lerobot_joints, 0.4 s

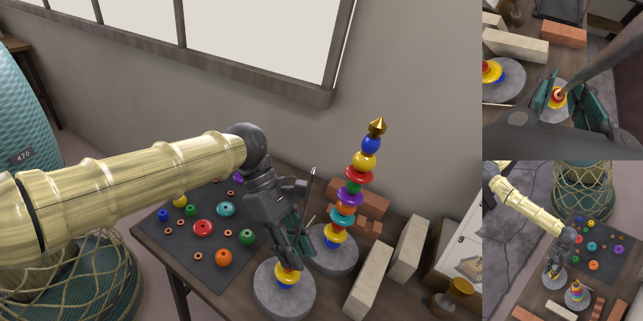R joints 106 19 71 90 63 82 -79, 911 -15 153, 59 -30 -75, -45 -90 1, 30. Torso joints 557. Camera 895 -329 605, -24 75 -61, 94 33 3
{"j1.pos": 105.8, "j2.pos": 19.5, "j3.pos": 71.1, "j4.pos": 90.3, "j5.pos": 63.5, "j6.pos": 82.4, "j7.pos": -79.3, "grip.pos": 27, "t1.pos": 556.9}

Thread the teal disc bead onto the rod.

{"j1.pos": 106.7, "j2.pos": 19.3, "j3.pos": 71.3, "j4.pos": 92.8, "j5.pos": 64.1, "j6.pos": 83.9, "j7.pos": -77.3, "grip.pos": 59, "t1.pos": 557.0}
